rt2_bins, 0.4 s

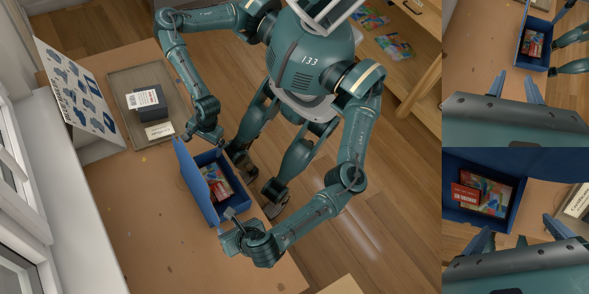R 426 -59 125, 3 -2 -100, 26 -97 3, 110. L 597 228 220, -14 -57 -81, -97 25 -1, 40. Base. Camera 880 406 1156, -40 -35 -85, -72 69 6

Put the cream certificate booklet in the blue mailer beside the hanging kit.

0 114 40 127 123 126 226 1 128 128 128 128 128 128 163 128 128 128
